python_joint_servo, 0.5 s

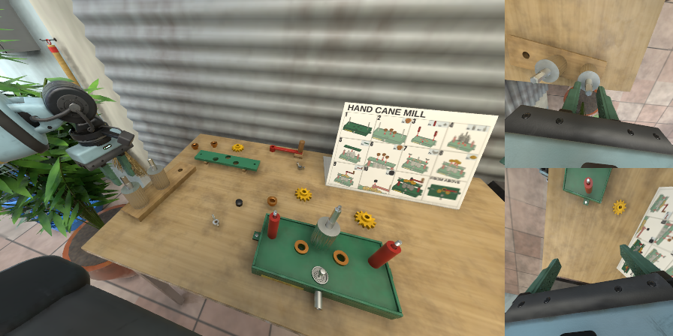R joints 2 135 38 93 129 -89 88, 490 -349 308, -1 -1 -100, 86 51 -1, 110. L joints 141 83 -103 109 -85 96 -70, 428 473 145, 0 0 -100, -99 10 0, 30. Torso joints 366. Base. Head 17 41. Camera 209 25 475, 72 22 -66, 29 -96 0
right.servo_j([0.026, 2.360, 0.668, 1.624, 2.243, -1.558, 1.533])
right.gripper.move(0.110)
left.servo_j([2.464, 1.445, -1.804, 1.894, -1.483, 1.682, -1.227])
left.gripper.move(0.030)
torso.move(0.366)
base.move(0.000, 0.000, 0.000)
head.move(0.299, 0.719)

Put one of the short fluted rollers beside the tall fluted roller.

left.servo_j([2.445, 1.455, -1.810, 1.909, -1.502, 1.653, -1.224])
left.gripper.move(0.000)
